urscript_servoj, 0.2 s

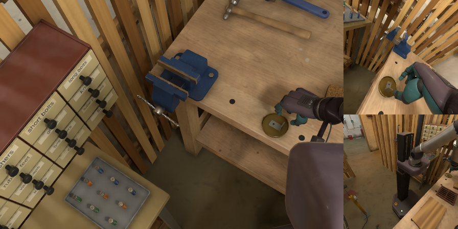R joints 7 47 50 123 -44 -5 -16, 331 333 91, 1 14 -99, 10 99 14, 18, tips 15 24 125, 15 70 126, 6 44 74, -9 40 66, -21 39 59. Torso joints 778. Camera -142 266 1098, 28 32 -91, 55 -82 -12
servoj([0.1301, 0.8283, 0.8718, 2.1545, -0.7676, -0.0931, -0.2780])
rq_move(207)
set_thumb([0.015, 0.024, 0.125])
set_index([0.015, 0.070, 0.126])
set_middle([0.006, 0.044, 0.074])
set_ring([-0.009, 0.040, 0.066])
set_little([-0.021, 0.039, 0.059])
set_torso([0.778])

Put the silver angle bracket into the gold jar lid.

servoj([0.3442, 0.7529, 1.1219, 2.2285, -0.7593, 0.0405, -0.2448])
set_thumb([0.015, 0.023, 0.125])
set_ring([-0.010, 0.040, 0.066])
